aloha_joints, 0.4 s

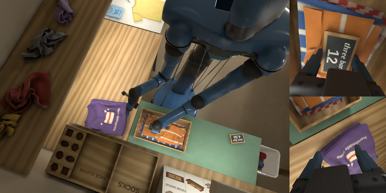R joints 32 -2 126 6 -105 -106, 417 -401 196, 33 -9 -94, 91 -23 34, 85. L joints -45 39 40 0 -79 -45, 479 -178 40, 0 0 -100, -100 0 0, 74. Torso joints 757. Base. Camera 605 -232 1398, -26 -8 -96, -29 96 0
[-0.779, 0.681, 0.691, -0.003, -1.375, -0.790, 0.79, 0.564, -0.026, 2.196, 0.109, -1.832, -1.845, 0.90, 0.757, 0.000, 0.000, 0.000]

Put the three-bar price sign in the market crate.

[-0.779, 0.681, 0.692, -0.003, -1.376, -0.790, 0.93, 0.564, -0.026, 2.196, 0.109, -1.832, -1.845, 0.90, 0.757, 0.000, 0.000, 0.000]
